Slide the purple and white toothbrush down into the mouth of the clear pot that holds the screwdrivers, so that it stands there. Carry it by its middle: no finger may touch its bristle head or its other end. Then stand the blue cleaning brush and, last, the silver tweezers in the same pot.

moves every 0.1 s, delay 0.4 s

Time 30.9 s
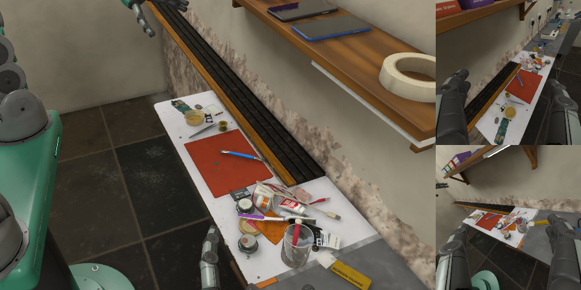C541 R517612319541530586583528451126t500425646i512574647m488574647e437558273 L468596499580543458447518418126t500575645i512426647m488426647e356539519

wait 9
L501501499t500499500i500501500m500501500
L505505493t500494500i500506500m500506500
L510511486t500488500i500512500m500512500
L516518476t500488500i500512500m500512500
L522524469501500501500t500490500i500511500m500511500
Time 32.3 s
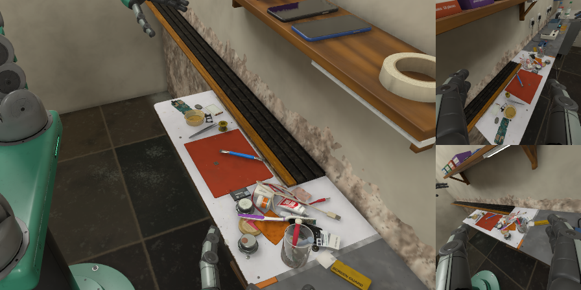C541 R517612319541530586583528451126t500425646i512574647m488574647e437558273 L468596499580543458447518418126t500575645i512426647m488426647e356539519

L525527463503500505500t500493500i500511500m500511500
L526527463505500510500t500495500i500511500m500511500
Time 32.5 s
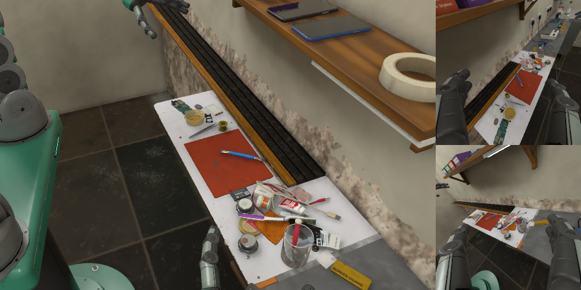C541 R517612319541530586583528451126t500425646i512574647m488574647e437558273 L469598497580543458447518418125t500572646i512430647m488430647e357540519

L523525467507499513500t500495500i500511500m500511500
L520521471509498514500t500494499i500511498m500511498
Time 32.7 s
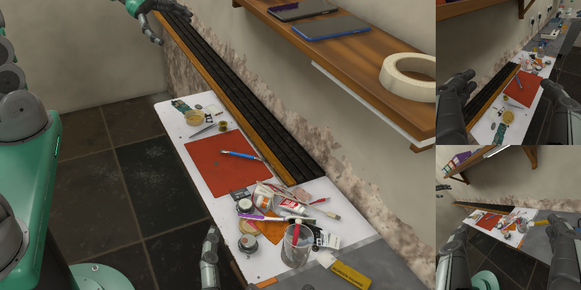C541 R517612319541530586583528451126t500425646i512574647m488574647e437558273 L473602491580543458446518418108t500563646i512438647m488438647e360543521

L519519474509498514500t500493500i500511494m500511494
L519518473509497515500t500492500i500512489m500512489
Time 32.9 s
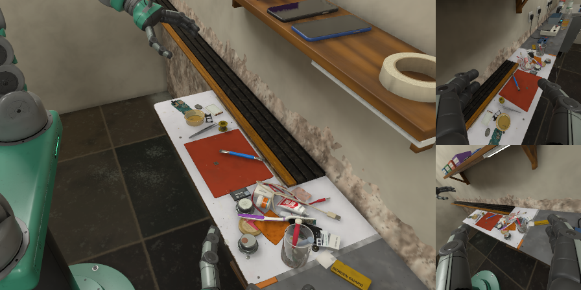C541 R517612319541530586583528451126t500425646i512574647m488574647e437558273 L479608483577548459445518418098t500559646i512444647m488444647e368545520

L520519471509496516500t500491499i500513486m500513486e555474430
L522519471510495516500t500491495i500511489m500511489e554482425
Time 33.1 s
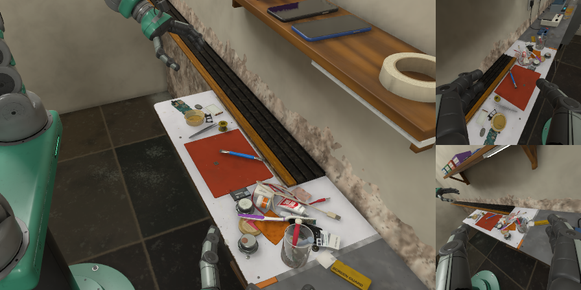C541 R517612319541530586583528451126t500425646i512574647m488574647e437558273 L484614476572558462444516419088t500556646i512451647m488451647e379540515

L523523468509493517500t500491492i500511494m500511494e554493421
L526525464509491518500t500491489i500510498m500510498e556503417
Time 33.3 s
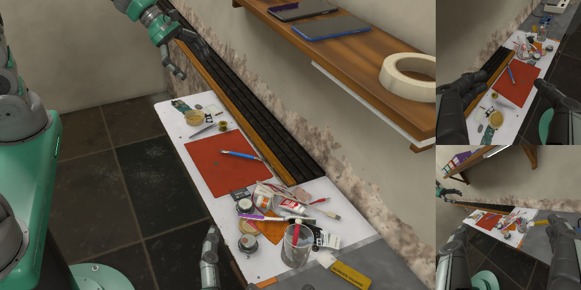C541 R517612319541530586583528451126t500425646i512574647m488574647e437558273 L487618471566567466443515419076t500552646i512458643m488458643e391533505

L528528460508488519500t500488487i500506499m500506499e555514420
L530530459507485518500t500489491i500506500m500506500e554524426
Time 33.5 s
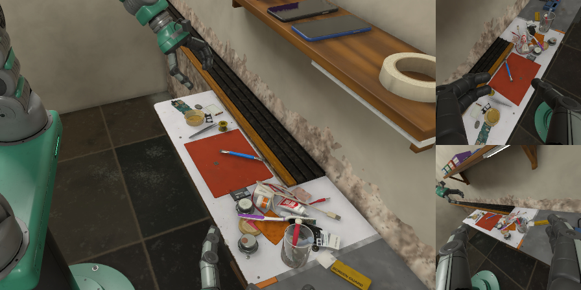C541 R517612319541530586583528451126t500425646i512574647m488574647e437558273 L492622465558577473444514419063t500547645i512467635m488467635e403526490

L531531459505483515500t500492495i500504500m500504500
L531531458503482512500t500494499
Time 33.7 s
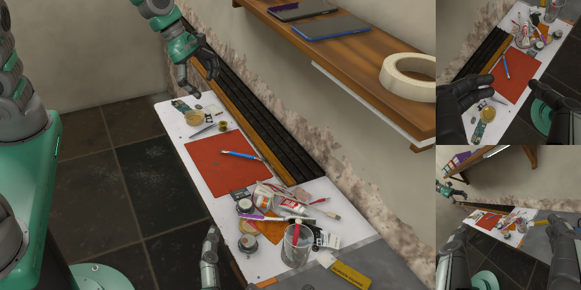C541 R517612319541530586583528451126t500425646i512574647m488574647e437558273 L497628458548586482446512417051t500541640i512472631m488472631e414525473

L530532457501482510500t500495500
L530533458500482507500t500493500
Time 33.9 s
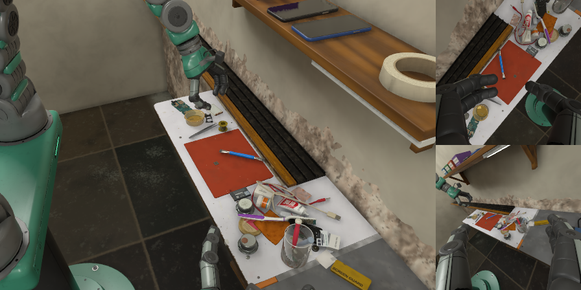C541 R517612319541530586583528451126t500425646i512574647m488574647e437558273 L503634449536593491453510413039t500533632i512477631m488477631e427527455

L530532459499483504500t500495499i500503499m500503499
L529530461499487502500t500499500i500500499m500500499
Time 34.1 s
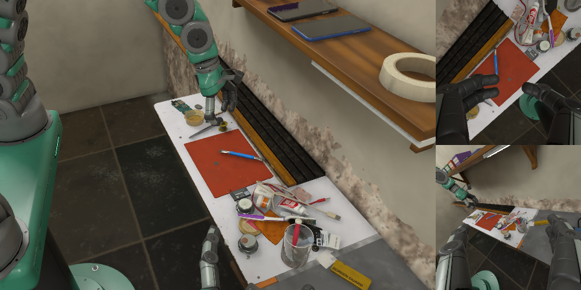C541 R517612319541530586583528451126t500425646i512574647m488574647e437558273 L509641440526597499463509408032t500528629i512479631m488479631e438534440

L528529464498491501500t500500499i500501499m500501499
L528527466t500499500i500499500m500499500
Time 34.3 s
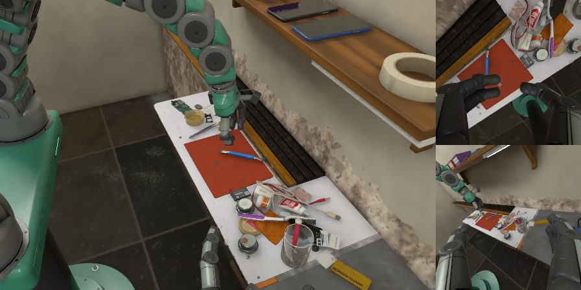C541 R517612319541530586583528451126t500425646i512574647m488574647e437558273 L515648430519598504475509404028t500525629i512480631m488480631e447544429

L528526467e530533497
L528526468e529533493
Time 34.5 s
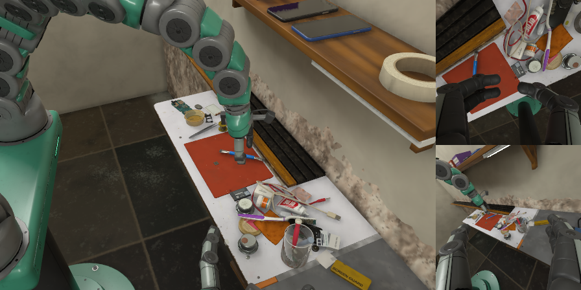C541 R517612319541530586583528451126t500425646i512574647m488574647e437558273 L521656421515599507486509401023t500522629i512481631m488481631e454554424

L526526470499499499500e527533489
L522520477e520527490
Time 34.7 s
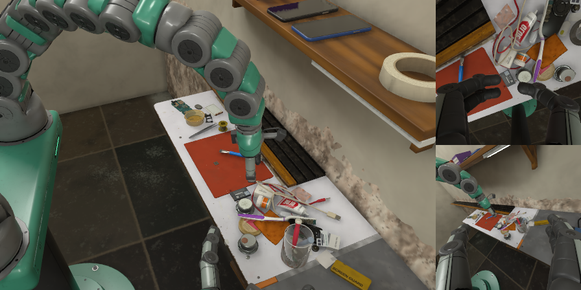C541 R517612319541530586583528451126t500425646i512574647m488574647e437558273 L527662413513599507491508401024t500523629i512481630m488481630e461562423

L516513486e513519495
L509507495e506511499
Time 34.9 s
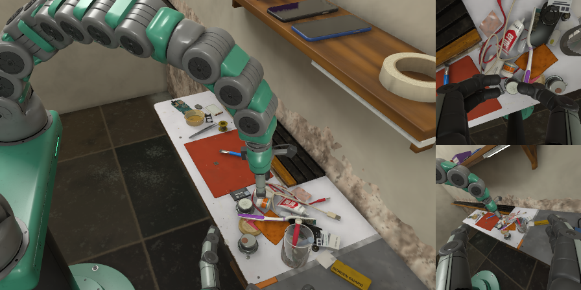C541 R517612319541530586583528451126t500425646i512574647m488574647e437558273 L532668405513599507491508401023t500521629i512481630m488481630e468570422

L504504498
R500500500
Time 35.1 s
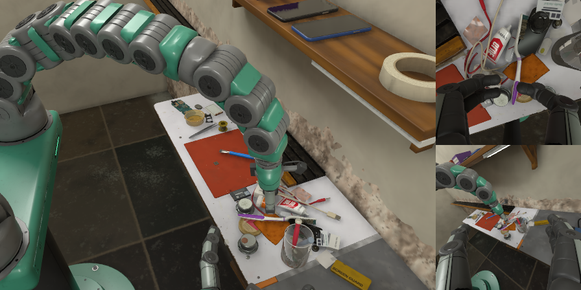C541 R517612319541530586583528451126t500425646i512574647m488574647e437558273 L537673398513599506491508401023t500521629i512481630m488481630e474578419

hold
hold
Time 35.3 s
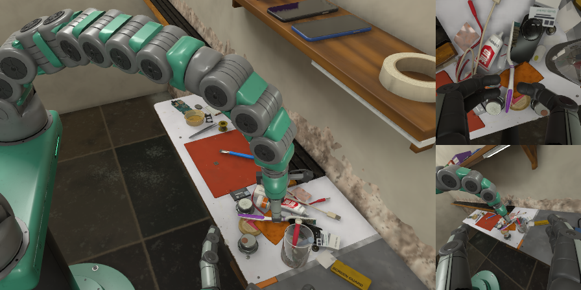C541 R517612319541530586583528451126t500425646i512574647m488574647e437558273 L540675395514599506491507401023t500521629i512481630m488481630e477583418

hold
L501507500500501500500
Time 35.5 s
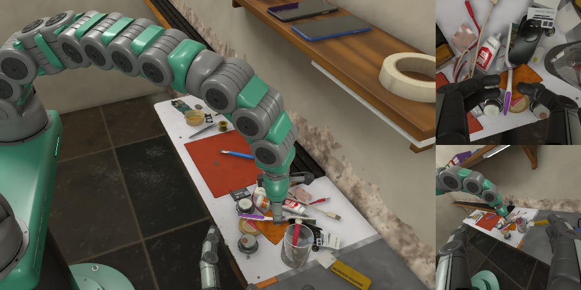C541 R517612319541530586583528451126t500425646i512574647m488574647e437558273 L540676395514599506491507401023t500521629i512481630m488481630e478584417

L501515500500502500500
L501518500
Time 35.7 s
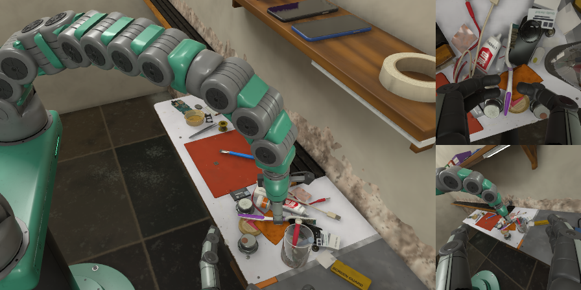C541 R517612319541530586583528451126t500425646i512574647m488574647e437558273 L540676395514599506492507401023t500521629i512481630m488481630e478584417

L501517500500501499500
L501514500500501499500
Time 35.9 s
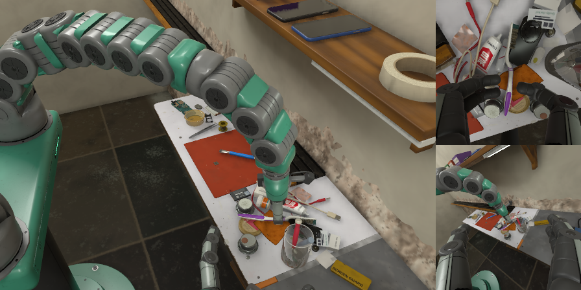C541 R517612319541530586583528451126t500425646i512574647m488574647e437558273 L540676395514599506491507401023t500521629i512481630m488481630e478584417

L501511500
L500507500
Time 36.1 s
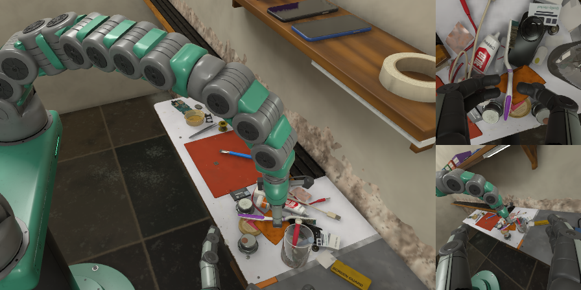C541 R517612319541530586583528451126t500425646i512574647m488574647e437558273 L540680395514599506490507401023t500521629i512481630m488481630e478586418

Lm500499501
hold
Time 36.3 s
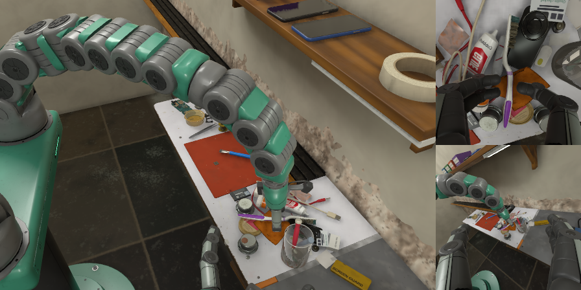C541 R517612319541530586583528451126t500425646i512574647m488574647e437558273 L541684395514599506489507401023t500521629i512481630m488481630e479589417

hold
Lt500495500i500504500m500505500
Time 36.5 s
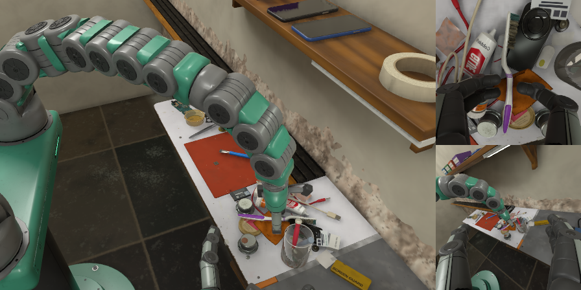C541 R517612319541530586583528451126t500425646i512574647m488574647e437558273 L541686395515599506489507401023t500521629i512481630m488481630e479590417

hold
Li500504501m500505500
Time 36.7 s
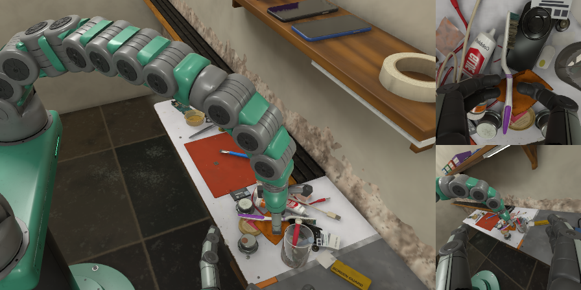C541 R517612319541530586583528451126t500425646i512574647m488574647e437558273 L541686395515599506489507401023t500521629i512481630m488481630e479591417

Lt500497500i500505500m500505500
Lt500497500i500505500m500505500
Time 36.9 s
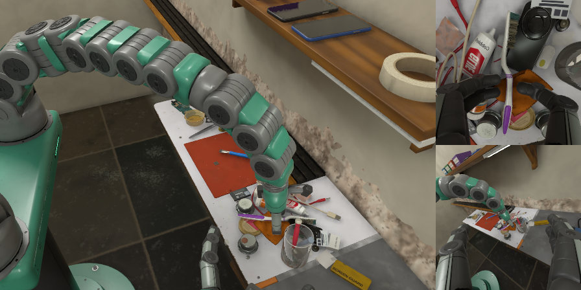C541 R517612319541530586583528451126t500425646i512574647m488574647e437558273 L541686395515599506489507401023t500521629i512481630m488480631e479591417

Li500505500m500505500
Lt500497500i500505500m500505500
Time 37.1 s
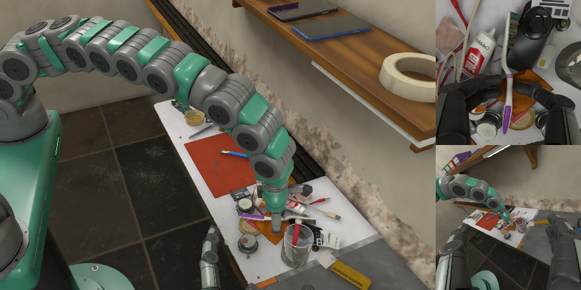C541 R517612319541530586583528451126t500425646i512574647m488574647e437558273 L541686395515599506489507401016t500517629i512484630m488484631e479591417

Lt500501500i500505500m500502500
Li500505500m500500499
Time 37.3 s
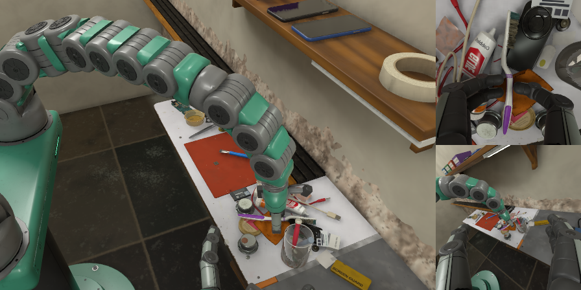C541 R517612319541530586583528451126t500425646i512574647m488574647e437558273 L541686395515599506489507401012t500516629i512486631m488486631e479591417

Lt500499499i500500499m500502499
Lt500496498i500501499m500503498
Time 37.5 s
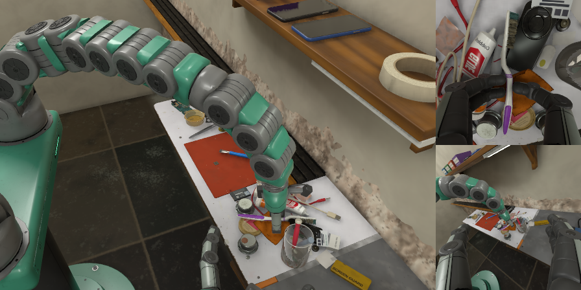C541 R517612319541530586583528451126t500425646i512574647m488574647e437558273 L541686395515599506489507401008t500514629i512489631m488489631e479591417

Lt500493497i500502498m500505498
Lt500493497i500504498m500505498
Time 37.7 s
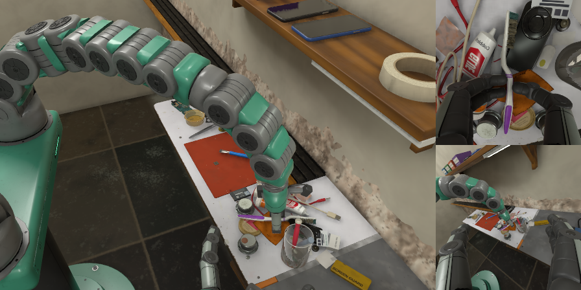C541 R517612319541530586583528451126t500425646i512574647m488574647e437558273 L541686395515599506489507401007t500515630i512491631m488490631e479591417

Lm500506497
Li500505497
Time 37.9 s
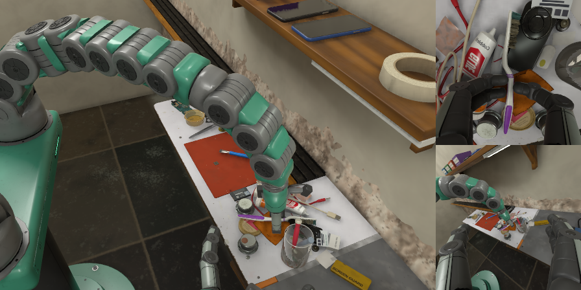C541 R517612319541530586583528451126t500425646i512574647m488574647e437558273 L541686395515599506489507401007t500515629i512492631m488490631e479591417

Lt500494497
hold
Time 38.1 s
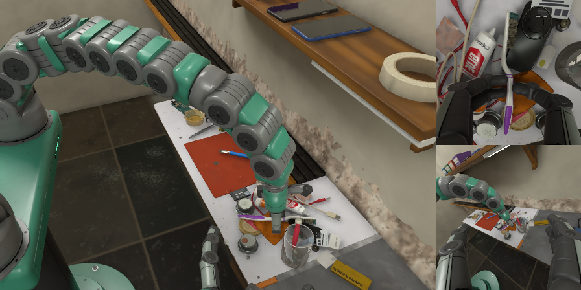C541 R517612319541530586583528451126t500425646i512574647m488574647e437558273 L541686395515599506489507401005t500513629i512491630m488490630e479591417

L500498500500501500500
L500491501500502499500
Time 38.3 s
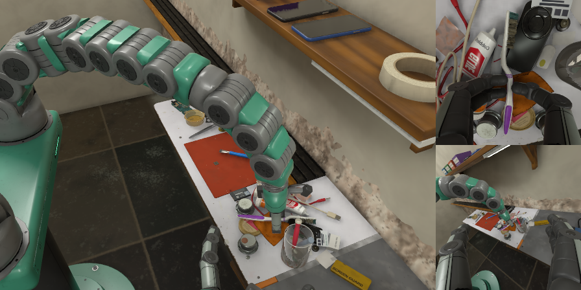C541 R517612319541530586583528451126t500425646i512574647m488574647e437558273 L541686395515599506489507401005t500513629i512491630m488491630e479591417

L500483502499504498500
L500475501499508496500
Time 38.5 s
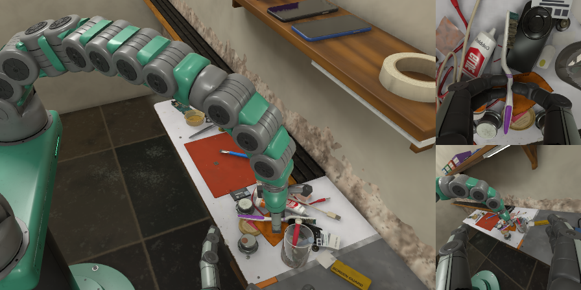C541 R517612319541530586583528451126t500425646i512574647m488574647e437558273 L541686395515599506489507401005t500513629i512491630m488491630e479591417

L500469499498512494500
L500464496496516491500
